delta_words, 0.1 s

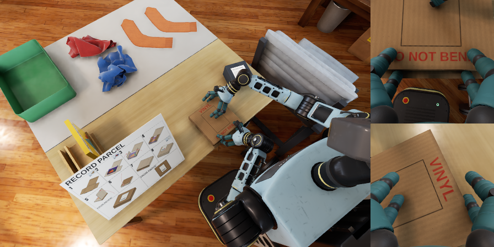R 136 943 487, -61 73 -32, -31 15 94, 87, tips 19 -52 131, 19 52 131, -19 54 131, -19 -52 131. L 221 959 359, -40 77 50, 78 0 63, 93, tips 18 54 132, 19 -55 131, -19 -53 131, -19 53 132. Base. Camera 1789, 1 92 39, 100 -1 0

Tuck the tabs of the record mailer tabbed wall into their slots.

R right 2 down 2 near 7 tipnear 1 cw 1 tipright 1 open 1t500500500i500500500m500455496r500503500 L left 7 down 1 away 7 tipaway 1 ccw 2 tipleft 1 close 1t500500500i500501500m500501501r500506499 B504492500
